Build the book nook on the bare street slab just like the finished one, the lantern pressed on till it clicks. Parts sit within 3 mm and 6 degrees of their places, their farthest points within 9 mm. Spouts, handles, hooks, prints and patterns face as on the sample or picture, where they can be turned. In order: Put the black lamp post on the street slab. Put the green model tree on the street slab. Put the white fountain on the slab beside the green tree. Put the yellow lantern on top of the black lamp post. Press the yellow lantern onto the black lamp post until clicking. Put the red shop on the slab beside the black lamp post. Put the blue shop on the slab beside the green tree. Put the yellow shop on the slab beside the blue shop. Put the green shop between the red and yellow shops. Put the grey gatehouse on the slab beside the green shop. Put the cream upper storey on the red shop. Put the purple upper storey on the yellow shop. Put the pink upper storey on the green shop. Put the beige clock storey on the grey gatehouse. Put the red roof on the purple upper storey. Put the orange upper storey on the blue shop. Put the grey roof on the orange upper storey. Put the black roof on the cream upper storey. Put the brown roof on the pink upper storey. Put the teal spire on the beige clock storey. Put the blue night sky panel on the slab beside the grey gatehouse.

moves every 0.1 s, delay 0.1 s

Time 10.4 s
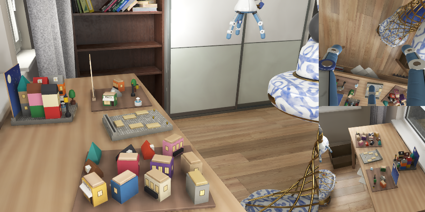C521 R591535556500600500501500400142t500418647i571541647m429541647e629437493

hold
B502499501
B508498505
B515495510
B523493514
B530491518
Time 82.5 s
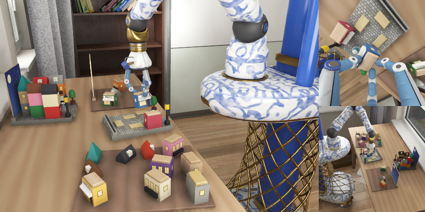C521 R482580500501600499449501586029t500465646i514509646m486509646e524471448

R500513510501508501500
hold
R500501500500501500500
hold
hold
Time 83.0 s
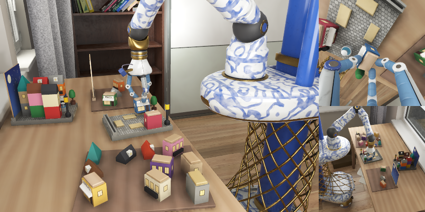C521 R482586505500600500464500593029t500465646i514509646m486509646e518476450

R501499499506498504500
R502499497511497508500
R503499497510498507500
R502501499507499505500
R500503500
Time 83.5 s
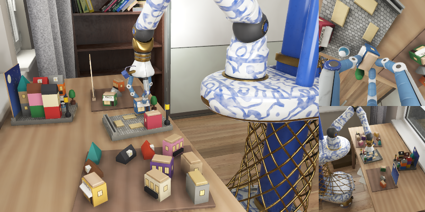C521 R483586505493599510462488592029t500465646i514509646m486509646e523475444

R500504500
R500504500
R500504500
R500506499
R500506499
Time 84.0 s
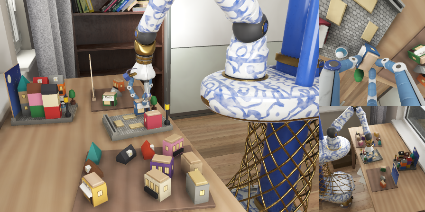C521 R483588505490598514462483591029t500466646i514509646m486509646e524475443

R500504500t500500501i504500500m496500501
R500504500t500501502i506500501m494500503
Ri508500502m491500504
Rt500504501i509499502m489500505
Rt500490500i513505500m486505501
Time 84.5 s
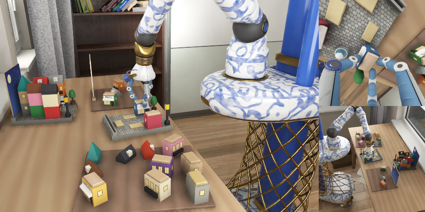C521 R483589505490598514462483591034t500464648i517511646m484511647e523476443

Rt500480499i509504498m491504498
Rt500479497i508505497m493507497
Rt500493498i505504498m498504497
Rt500506500i501502501m500501499
Rt500509501i499500502
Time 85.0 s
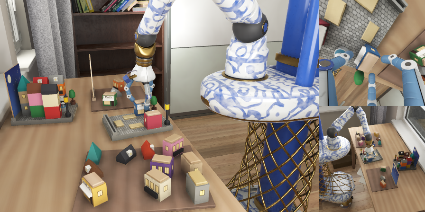C521 R483590505490599514462483591064t500445647i529516645m471517647e523476443

Rt500507500m501499501
Ri498499501
hold
hold
hold
R500493500e504499496
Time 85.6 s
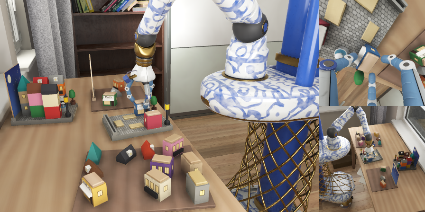C521 R483590505490599514462483591057t500455646i528516647m472517647e523476443

R500486498500499500500
R498482488500495500500
R496483477499490499500
R493489462499484499500
R490496449499478499500e523496485
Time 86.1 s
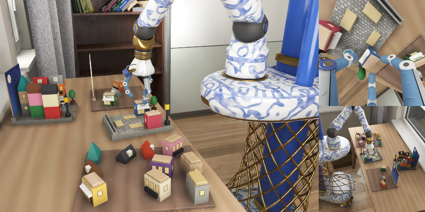C521 R482583500490599513455484588057t500455646i528516647m472517647e529472441

R490500441498475498500e521500484
R490500440498474497500
R489500440498474498500
R489500439498474498500
R489500439499473498500e510507489
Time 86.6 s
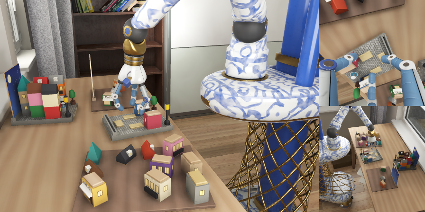C521 R475582466489599505418488555057t500455646i528516647m472517647e540471433

R489500440499473498500e507510489
R489500440499474497500e503510491
R489500439499474497500e500512492
R488499439499474498500e497514492
R488499440499474498500e494517492
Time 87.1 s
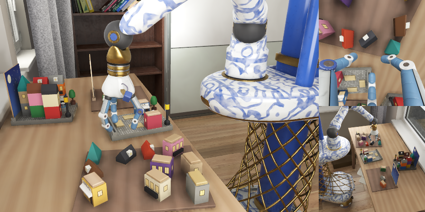C521 R470582436493600501401493514057t500455646i528516647m472517647e543477427

R488500440499474498500e491520493
R488500440500474498500e487523494
R488500440500474498500e483527495
R488501441500475498500e479533497
R488507446500477498500
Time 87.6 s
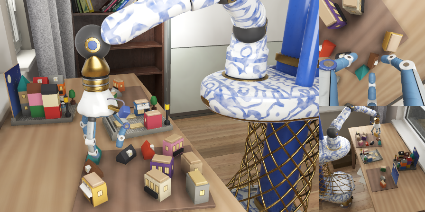C521 R463582399498600500408498460057t500455646i528516647m472517647e538489423

R490512456500481499500
R493513471499487499500
R496511485499494500500
R498507495499498500500
hold
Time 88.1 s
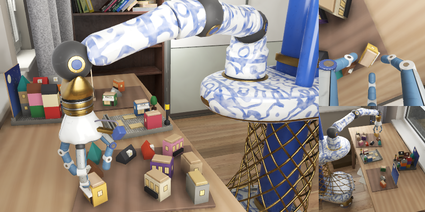C521 R459587382500600501421501438057t500455646i528516647m472517647e527508424

hold
hold
R500503500
R500506499499500500500
R500509499
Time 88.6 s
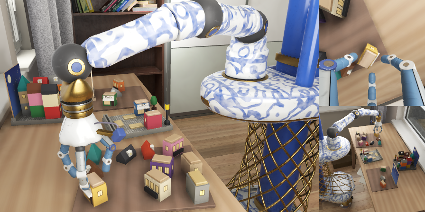C521 R459589382500600500421500438057t500455646i528516647m472517647e526508424

R500511500
R500510500
R500507500
hold
hold
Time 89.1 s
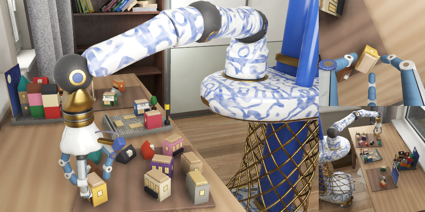C521 R459593382500600500421500438057t500455646i528516647m472517647e526511424

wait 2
Rt500511500i492495500m508495500
Ri489493500m511493500
Rt500509500m510494500
Rt500504500
Rt500506500i494497499m506496499
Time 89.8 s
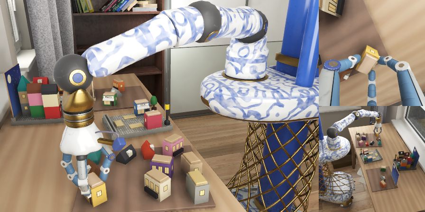C521 R459593382500600500421500438038t500463647i520511647m481512647e526511424

Rt500508499i493496498m506495498
Rt500511498i492494497m507494498
Rt500512497i494493496m506492497
Rt500513496i496492496m504491497
Rt500514495i498492496m503490496
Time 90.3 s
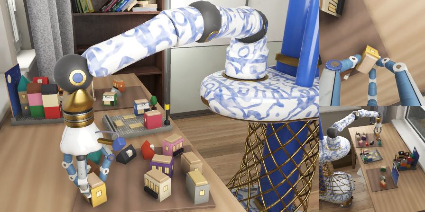C521 R459593382500600500421500438032t500465648i514511647m485511647e526511424

hold
hold
R500495501
R500488501500499500500
R501477503
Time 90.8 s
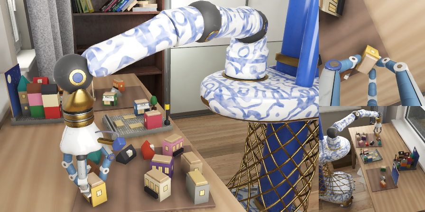C521 R459592382500600500421500438031t500465647i515510645m485510647e526511424

R501470507500498500500
R502475519500493500500
R503485532500489500500e515468499
R505494544500485500500
R505498553501482500500
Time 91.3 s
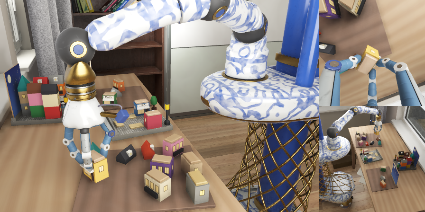C521 R460581390500600499428499431031t500465647i515510645m485510646e531497424

R506499557501481500500
R507500558501480500500
R507500558501480500500e501473516
R506499558501480500500
R506499557501481500500
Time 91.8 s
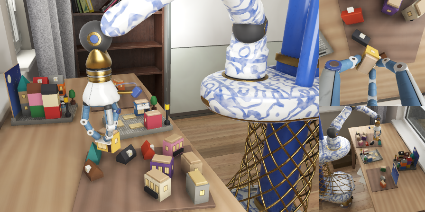C521 R464581420500600499457499410031t500465647i514510645m485510646e534478432

R506500557501481500500
R506499558501480500500e492481525
R506499558501480500500e491483526
R506500558501481500500e490485528
R506500557501481500500
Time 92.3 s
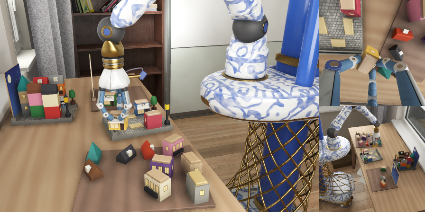C521 R467581451500600499493499400031t500465647i514510645m485510646e530466446

R506500557501480500500
R506500556501480500500
R505506550501483499500
R505511540500487499500e486502521
R503512525500491500500
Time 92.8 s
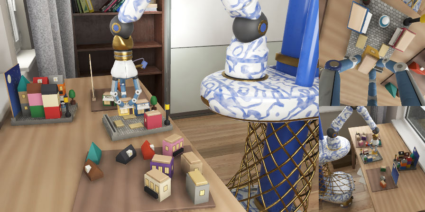C521 R471582481500600500528500404031t500465647i514510645m485510646e524460464

R501509513
R500505505501498500500
hold
hold
hold
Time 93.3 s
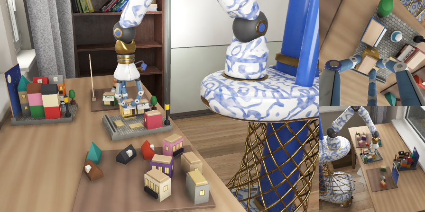C521 R472586489500600500537500407031t500465647i515510645m485510646e520462468

R502501501500501501500
R504503502499501502500
R504505502499500502500
R502505501500500502500
R501505500500500501500
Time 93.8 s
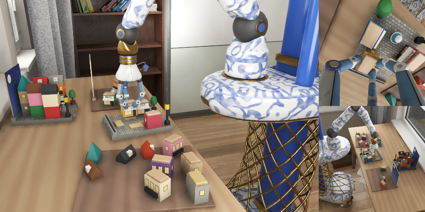C521 R473588489498600499536500407031t500465647i515510645m485510646e520461469

R501505500
R500505501
R500505500
R500505500
R500506500t500502500i504499503m497498501
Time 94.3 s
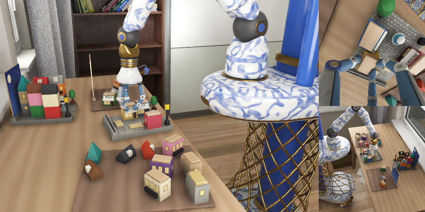C521 R473590489497600499536500407031t500465647i514510645m485510646e519462470

Rt500503500i506498504m496497501
Rt500505500i507497504m495497501
R500504500t500508499i510496504m495495501
Rt500510498i512495504m495495500
Rt500493499i516503502m487503500
Rt500483498i513502500m489502498
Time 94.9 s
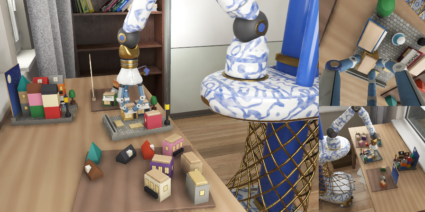C521 R473591489497600499536500407033t500464648i514510647m482510647e519462470

Rt500479498i511501498m491504498
Rt500487499i511501498m494506499
Rt500501501i513504499m499504501
Rt500507501i511506501m502502501
Rt500508501i502503502
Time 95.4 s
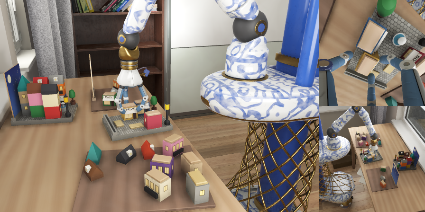C521 R473592489498600499536500407064t500445646i529514645m470516646e518463470

Rt500506500i496500502
hold
hold
Rt500501500
hold
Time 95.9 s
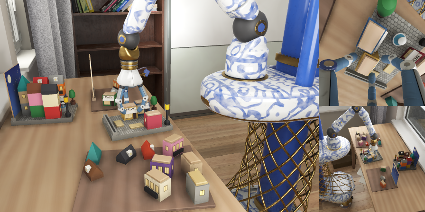C521 R473592489497600499536500407057t500455647i528516647m472516647e518463470

hold
R500493500
R500486501
R498481503500501500500
R495480507500503500500
R487487519500507499500
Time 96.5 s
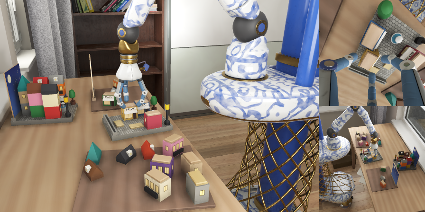C521 R473587490497600499536500407057t500455647i528516647m472516647e521460470

R479495532500511499500e486511507
R472500542500514499500e478518511
R468500548500516499500e474522516
R467500550500517499500
R467501550501517500500
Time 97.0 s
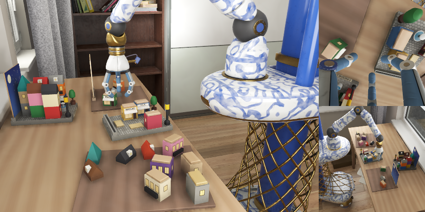C521 R459583511499600499511499401057t500455647i528516647m472516647e513466475

R471505544501515500500
R476508537500513500500
R484510525500509500500
R492510512500505501500
R497506504
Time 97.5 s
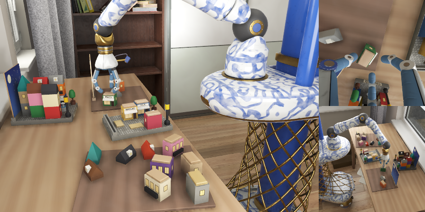C521 R447587530501600500488500401057t500455647i528516647m472516647e502480487

hold
R500500500
hold
hold
R501503499e499503496
R501507499501500500500
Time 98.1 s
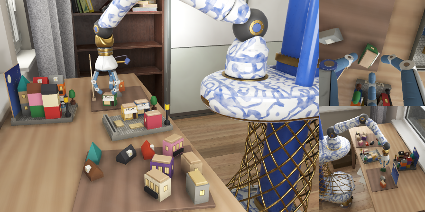C521 R447588531500600500487500401057t500455647i528516647m472516647e501482488

R500510499
R500511500
R500509500
R500506500
R500503500
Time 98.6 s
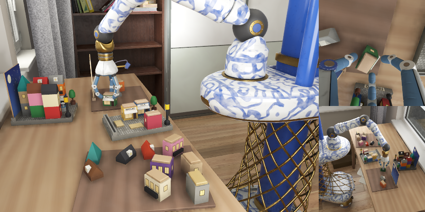C521 R447593530500600501487500401057t500455647i528516647m472516647e500485488

hold
hold
Rt500511500i492495500m509494500
Ri489494500m511493500
Ri490494500
Rt500504500
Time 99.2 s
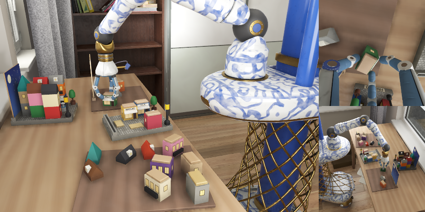C521 R447593530500600501487501401042t500463647i522513647m479512647e500485488

Rt500506499i494496499m506496499
Rt500509498i492494498m507495499
Rt500511497i491492497m507494498
Rt500512496i493491496m506493497
Rt500514495i495491496m504492496
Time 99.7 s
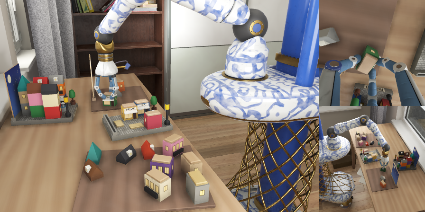C521 R447593530500600500487500401032t500464647i515511647m485511648e500485488

Rt500515495i497490495m502492495
hold
hold
R500495500
R501488499500501500500
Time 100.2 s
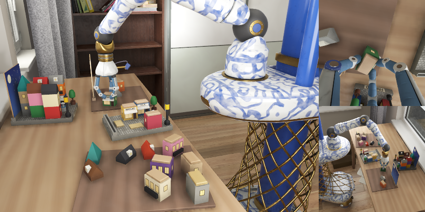C521 R447593530500600501487500401031t500465647i515510646m485510645e500485488

R502474496500506500500
R504463491500511500500
R509460485500520499500e515478480
R512466480500528499500e516481474
R513478476500532500500e514486473
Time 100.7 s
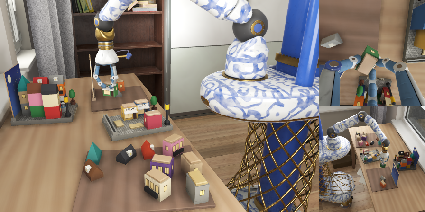C521 R449579527500600501470500405031t500465647i515510646m485510645e505476482

R514490475500534500500
R514497476500534499500
R514500475500534499500
R514500475500535499500
R514500475500535499500e511501473
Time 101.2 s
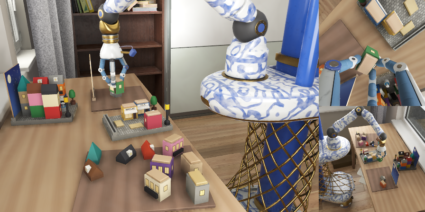C521 R456573513500600501419500441031t500465647i515510646m485510645e512471468

R514500475500535500500e512502472
R514500475500534500500e513501474
R514499476500534500500e513501476
R514500476500535499500e514502476
R514500476500535499500e515503477
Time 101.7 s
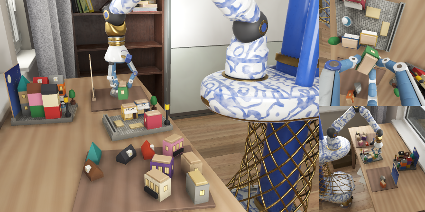C521 R464573499500600500400500503031t500465647i515510646m485510645e519471454

R514500475500535500500e516503477
R514500475500534500500e517504477
R514500476500534500500e517505477
R514500476500535500500e518506478
R514502477500533500500e517507480
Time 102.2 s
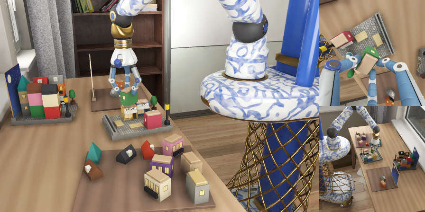C521 R471573486500600500423500564031t500465647i515510646m485510645e528473441

R512509480500529500500e513510482
R509517484500523500500e506512485
R506524490500515500500e499514490
R503527495499507500500e493515495
R501520499e493511498
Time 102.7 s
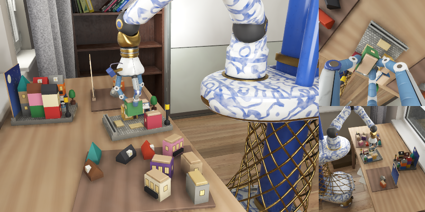C521 R477580476500600500461500592031t500465647i515510646m485510645e534478432

R500511500500501500500e495506499
R500504500
hold
hold
hold
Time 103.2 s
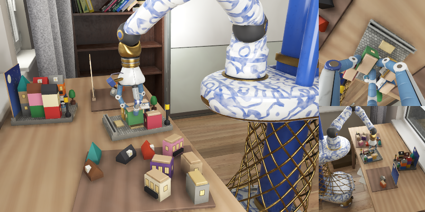C521 R477586475500600500464500593031t500465647i515510646m485510645e531482431

R502502501499499501500
R504504501499498502500
R503505501
R502505501
R501505501
